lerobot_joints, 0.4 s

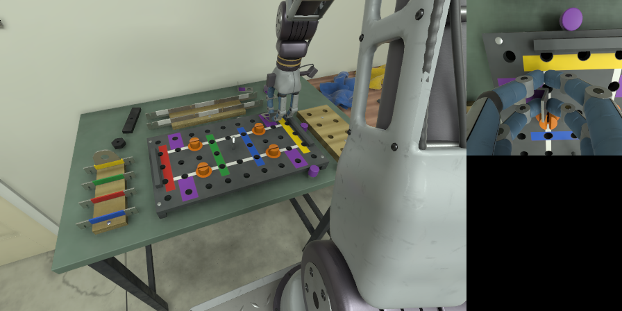R joints 18 23 112 0 45 163, 768 -157 53, 0 0 -100, -100 2 0, 0, tips 19 -6 146, 18 7 146, -18 9 146, -18 -7 147. Torso joints 373. Camera 300 163 461, 64 -23 -73, -34 -94 0
{"j1.pos": 18.3, "j2.pos": 23.5, "j3.pos": 111.9, "j4.pos": -0.2, "j5.pos": 44.9, "j6.pos": 162.7, "grip.pos": 0, "thumb_x.pos": 18.8, "thumb_y.pos": -6.1, "thumb_z.pos": 146.2, "index_x.pos": 18.4, "index_y.pos": 6.8, "index_z.pos": 146.0, "middle_x.pos": -18.4, "middle_y.pos": 8.6, "middle_z.pos": 146.2, "ring_x.pos": -18.4, "ring_y.pos": -7.0, "ring_z.pos": 146.9, "t1.pos": 372.7}

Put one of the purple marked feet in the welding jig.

{"j1.pos": 18.3, "j2.pos": 23.9, "j3.pos": 112.1, "j4.pos": -0.1, "j5.pos": 44.3, "j6.pos": 162.7, "grip.pos": 0, "thumb_x.pos": 18.8, "thumb_y.pos": -4.0, "thumb_z.pos": 145.0, "index_x.pos": 18.4, "index_y.pos": 3.7, "index_z.pos": 144.6, "middle_x.pos": -18.4, "middle_y.pos": 4.0, "middle_z.pos": 144.6, "ring_x.pos": -18.4, "ring_y.pos": -1.5, "ring_z.pos": 144.4, "t1.pos": 372.7}
